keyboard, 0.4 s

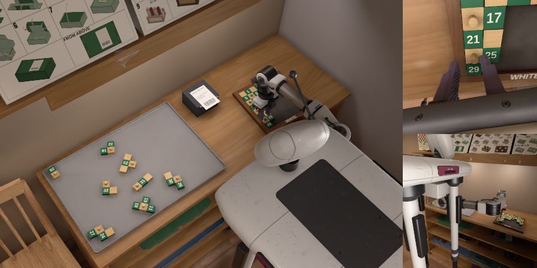R 306 1535 1176, 8 99 -8, 73 0 68, 31. Base. Camera 1593, 2 82 57, 100 -3 0

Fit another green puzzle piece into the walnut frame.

> a70 r14 s18 q8 j1
